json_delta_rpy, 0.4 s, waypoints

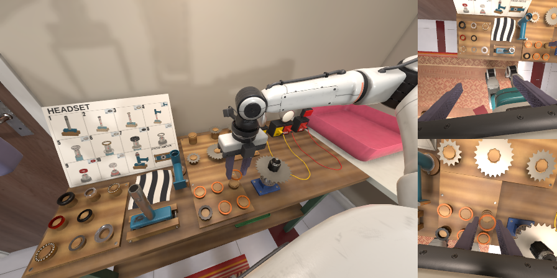R 368 -260 74, 0 -1 -100, -19 -98 0, 44. L 304 153 385, 0 0 -100, 0 -100 0, 128. Base. Camera 146 -39 475, 68 -35 -64, -46 -89 0

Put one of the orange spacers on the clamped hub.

{"right": {"position": {"x": -16.0, "y": -33.5, "z": 80.2}, "rotation": {"roll": -0.1, "pitch": 0.2, "yaw": 0.1}, "grip": 0.27}, "left": {"position": {"x": 0.0, "y": 0.1, "z": -0.2}}, "base": {"forward": -0.2, "left": 0.0, "turn_left": 0.0}}
